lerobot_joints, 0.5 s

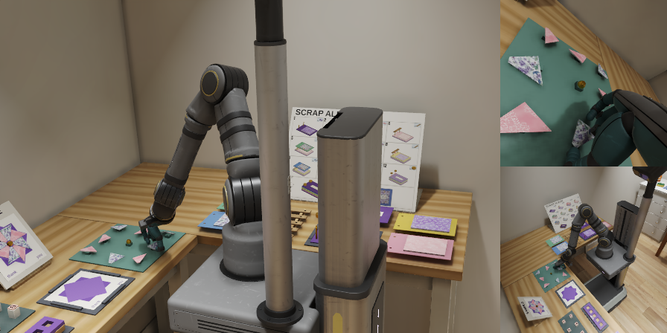R joints 57 29 37 136 45 -27 -46, 413 -139 7, 0 0 -100, 85 -52 0, 27, tips 13 12 91, 13 67 92, 5 37 63. Torso joints 533. Base. Camera -411 1059 734, 38 -86 -34, -92 -39 -5
{"j1.pos": 57.0, "j2.pos": 29.4, "j3.pos": 36.9, "j4.pos": 136.4, "j5.pos": 44.7, "j6.pos": -26.6, "j7.pos": -46.3, "grip.pos": 34, "thumb_x.pos": 13.2, "thumb_y.pos": 12.0, "thumb_z.pos": 90.9, "index_x.pos": 12.9, "index_y.pos": 67.4, "index_z.pos": 91.7, "middle_x.pos": 5.2, "middle_y.pos": 36.7, "middle_z.pos": 62.9, "t1.pos": 532.7, "forward.pos": 0.0, "left.pos": 0.0, "turn_left.pos": 0.0}

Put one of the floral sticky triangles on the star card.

{"j1.pos": 57.0, "j2.pos": 29.7, "j3.pos": 36.9, "j4.pos": 136.4, "j5.pos": 44.5, "j6.pos": -26.9, "j7.pos": -46.2, "grip.pos": 24, "thumb_x.pos": 14.2, "thumb_y.pos": 17.0, "thumb_z.pos": 90.9, "index_x.pos": 14.1, "index_y.pos": 60.9, "index_z.pos": 91.7, "middle_x.pos": 5.2, "middle_y.pos": 37.3, "middle_z.pos": 62.4, "t1.pos": 532.8, "forward.pos": 0.2, "left.pos": 0.0, "turn_left.pos": 0.0}
